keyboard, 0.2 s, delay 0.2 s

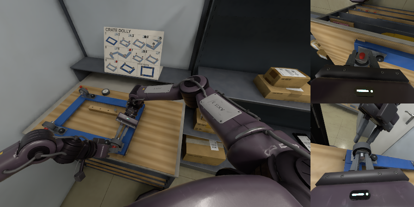R -188 560 273, -41 45 -79, -88 -41 23, 16. L -206 556 208, 35 88 33, -93 28 23, 36. Base. Camera 641, 0 74 67, 100 0 0

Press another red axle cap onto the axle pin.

R> x16
